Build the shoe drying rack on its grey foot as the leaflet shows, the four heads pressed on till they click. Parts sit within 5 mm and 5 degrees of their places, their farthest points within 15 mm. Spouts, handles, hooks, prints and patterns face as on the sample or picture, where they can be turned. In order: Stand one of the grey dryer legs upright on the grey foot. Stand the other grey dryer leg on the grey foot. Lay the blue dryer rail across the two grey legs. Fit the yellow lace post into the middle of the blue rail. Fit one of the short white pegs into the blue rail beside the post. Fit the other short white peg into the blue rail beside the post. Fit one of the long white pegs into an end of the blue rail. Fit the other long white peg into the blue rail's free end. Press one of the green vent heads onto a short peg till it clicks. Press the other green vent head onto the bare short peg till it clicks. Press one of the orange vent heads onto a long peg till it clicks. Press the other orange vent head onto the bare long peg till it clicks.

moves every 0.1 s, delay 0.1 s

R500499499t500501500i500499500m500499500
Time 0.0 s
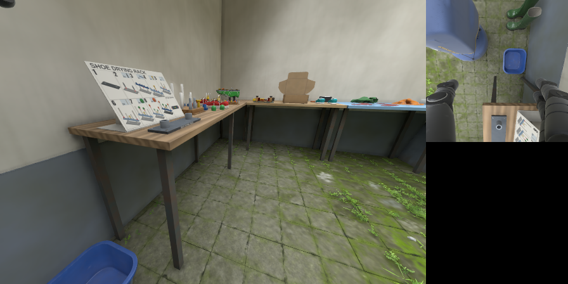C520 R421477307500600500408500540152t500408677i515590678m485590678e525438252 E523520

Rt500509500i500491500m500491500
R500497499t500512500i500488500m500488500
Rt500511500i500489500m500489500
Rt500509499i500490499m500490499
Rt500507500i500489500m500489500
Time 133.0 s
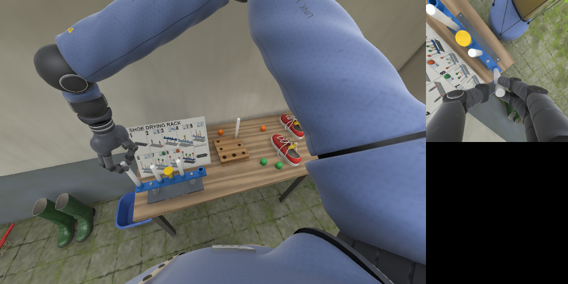C548 R415620324493600494452492413003t500487674i515511676m485514677e517493360 E490547

R499499499t500499500i500501500m500501500
R499497499t500498500i500503500m500502500
R499488498t500498500i500504500m500504500
R501478499t500492500i500511500m500507500
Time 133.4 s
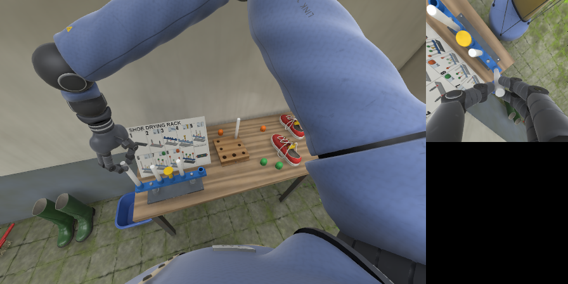C548 R415618324494600494452492413010t500483675i515514677m485518678e517492359 E490547

R506471503t500490501i500512501m500508500
R513470508t500492501m500508500
R525477519501500499500t500496501i500504501m500503500e531484499
R536486528e540488502
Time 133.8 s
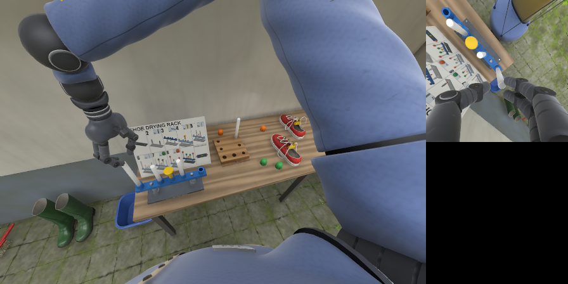C548 R421606328494600495452493413028t500474676i515525678m485526678e526484358 E490547

R542494533e545495506
R544499534500500499500m500499500e546499507
R544502534
R542504533501500499500
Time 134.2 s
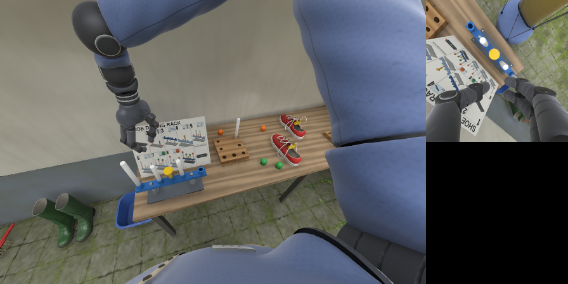C548 R439605343494600495452493413028t500474676i515524678m485525678e546483360 E490547

R542505533e540503503
R542506533501501498500e538502501
R542507533e538504501
R542508533501500499500
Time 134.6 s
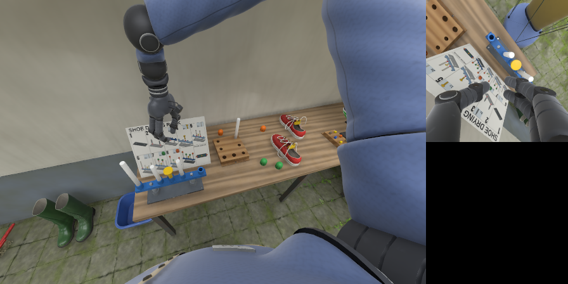C548 R458609358496600495451494413028t500474676i515524678m485525678e564484361 E490547

R543508533502500499500
R543509532
R542509532501500498500e533506498
R542509533e531505496
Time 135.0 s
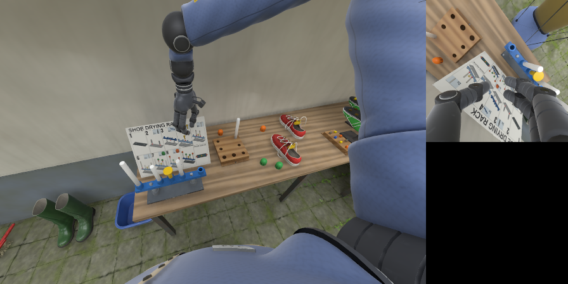C548 R476613372496600496451495413028t500474676i515524678m485525678e580488360 E490547

R541509533e531507496
R542510532502500499500e531510497
R543510533e530510497
R543511532e528510496
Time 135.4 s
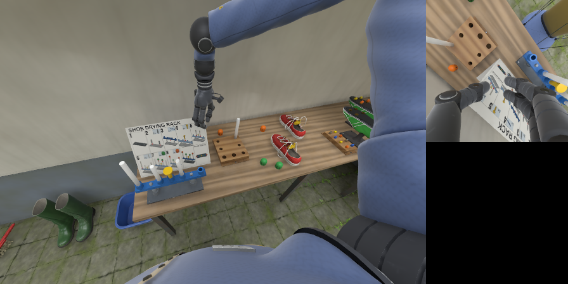C548 R495618387497600498451496413028t500474676i515524678m485525678e594491358 E490547

R542511532501500499500
R541511532
R542511532501500498500
R542511532
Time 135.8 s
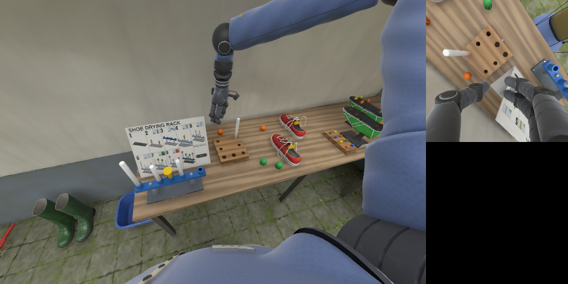C548 R513623401498600498451497413028t500474676i515524678m485525678e605496357 E490547

R541511533502500499500e524523500
R541511532e524525500
R540512529
R534510526502500498500
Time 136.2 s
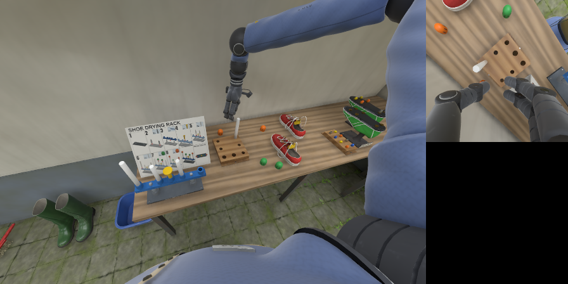C548 R531628415498600499451498413028t500474676i515524678m485525678e615503355 E490547

R526507519
R516504513
R508501507
R502499501
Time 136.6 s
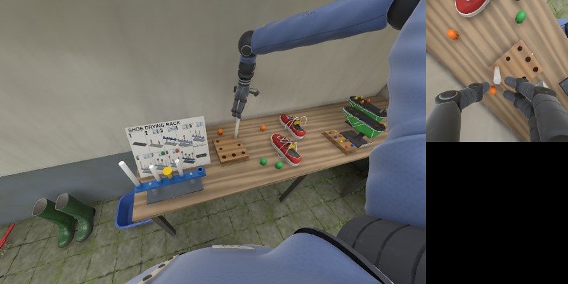C548 R540631422500600500451499413028t500474676i515524678m485525678e617506355 E490547

hold
hold
hold
hold
R499508499
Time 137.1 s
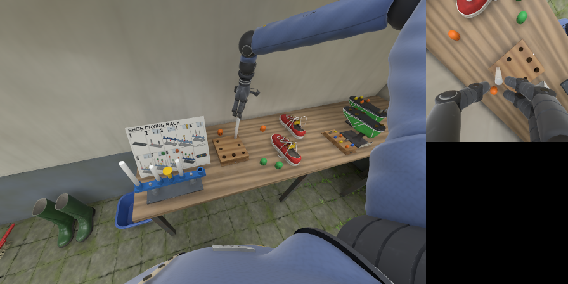C548 R540631422500600500451500413028t500474676i515524678m485525678e617505355 E490547

R499517498
R499522498e501521508
R499523499t500503500i500496500m500496500e504527508
R499519499t500504500i500495500e503524507
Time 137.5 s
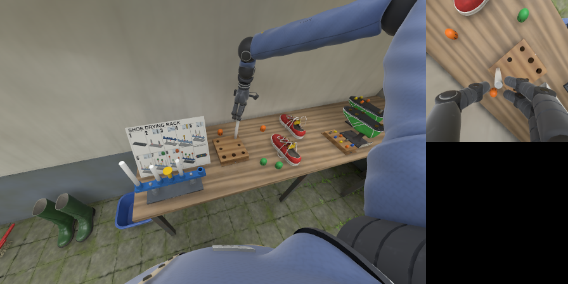C548 R540639422500600500451500413028t500474676i515524678m485525678e618513358 E490547

R499513498t500504500i500495500m500495500e502515504
R499504498t500504500i500495500m500495500e501507502
R499500498t500504500i500495500m500495500e500503501
R499498499t500504500i500495500m500495500
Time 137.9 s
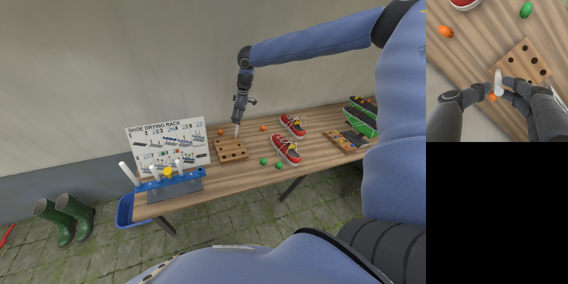C548 R539644422500600500451500413017t500479676i515518678m485519678e618516358 E490547

Rt500504500i500495500m500495500
Rt500504500i500495500m500495500
Rt500499500i500495500m500499500
Rt500507497i500494497m500494497
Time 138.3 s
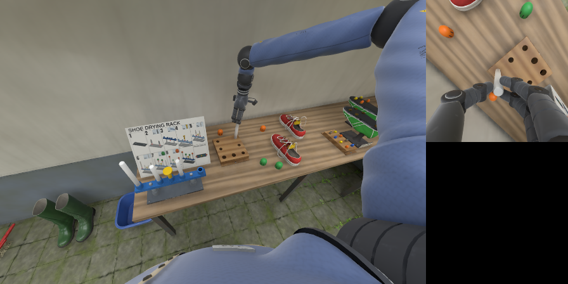C548 R539644422500600500451500413010t500482677i515514679m485515678e618516359 E490547

Rt500524488i500482491m500482491
Rt500537478i500473485m500472486
Rt500531483i500477488m500477489
Rt500528485i500479490
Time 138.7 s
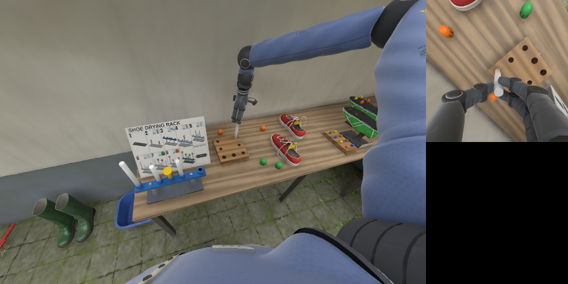C548 R539644422500600500451500413004t500485675i515510677m485513677e618516359 E490547

Rt500528484
Rt500529484i500478489m500476489
R499497499t500530483m500475488
Rt500531482i500477488
Ri500476488m500474488
Rt500532481m500473487
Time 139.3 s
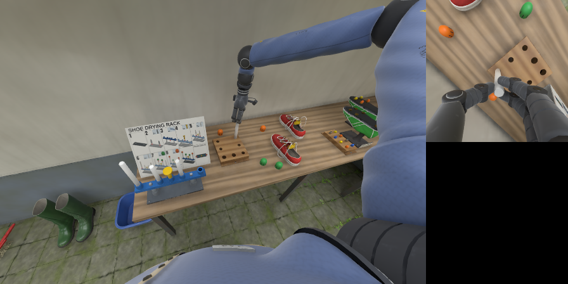C548 R539644422500600500451500413004t500485675i515510677m485513677e618516359 E490547

Rt500533481i500475487
R500493499t500534480i500474487m500472486
R500482499t500535479i500474486
R498469497t500535478i500473486m500471485
R495459493i500473485m500470484
R489456484t500537476i500471484m500468483e500479492
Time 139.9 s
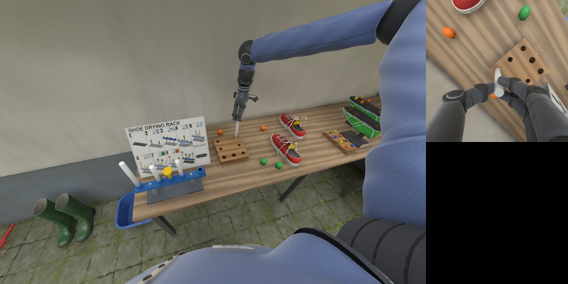C548 R539635421500600500451500413003t500486675i515510677m485513677e619511356 E490547

R480459472499500500500e498478492
R474466464e497482494
R471472459e496486496
R469477457e494489498
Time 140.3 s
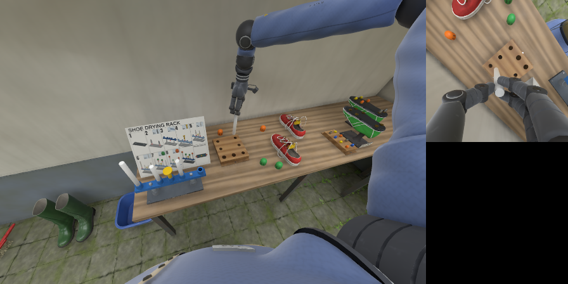C548 R531619410500600500451500413003t500486674i515510677m485513677e619502353 E490547

R468480456498500500500e493489499
R468483454e491491501
R468485454e487482498
R467487454499500501500e482474495
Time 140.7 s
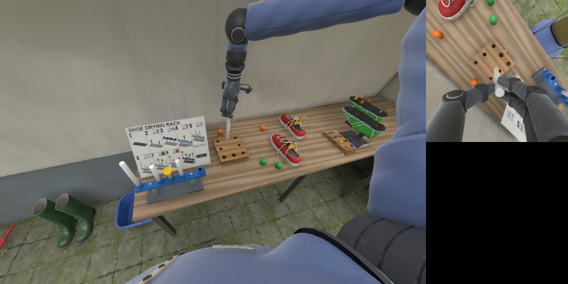C548 R518611391500600499451499413003t500486674i515510677m485513677e614495352 E490547

R467488453e482479497
R467489452498500501500e482489502
R467490453e482493504
R467492454e479494505
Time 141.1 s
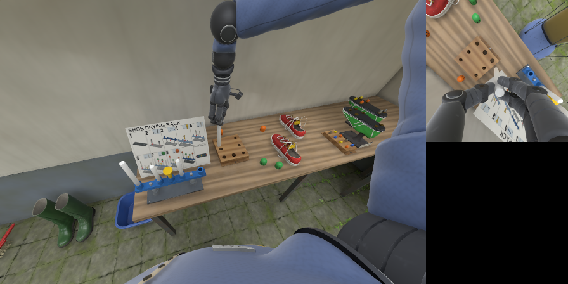C548 R505607372499600499451499413003t500486674i515510677m485513677e605487352 E490547

R466494453e476494506
R467496454498500501500e475496507
R469498457e476498508
R475502465e479501508
